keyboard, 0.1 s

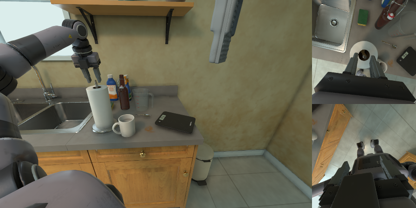R 108 2 102, 0 100 0, 75 0 -66, 94. L -302 135 563, -3 95 30, 99 -1 13, 36. Camera 1324, 0 43 90, 100 0 0

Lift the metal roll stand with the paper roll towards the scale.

L> f6 w2
